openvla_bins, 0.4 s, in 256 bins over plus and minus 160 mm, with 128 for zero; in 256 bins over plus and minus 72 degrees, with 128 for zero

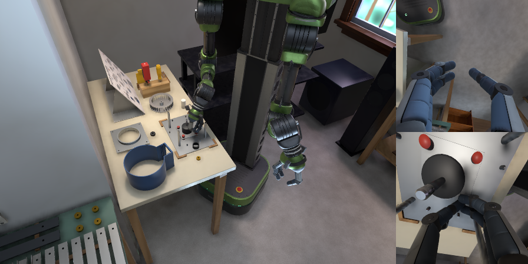R -13 -11 1447, -1 71 70, 72 -49 50, 0, tips 0 -5 145, 12 2 144, -12 3 145. L 335 180 1003, -1 70 71, 65 54 -53, 25, tips 0 22 146, 12 -20 147, -12 -20 147. Base. Camera 1867, 1 -70 -71

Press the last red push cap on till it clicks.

128 121 121 128 128 128 0 128 128 128 128 128 128 128 128 128 128 128 128 128 128 128 51 128 128 128 128 128 128 128 128 128 128 128 128
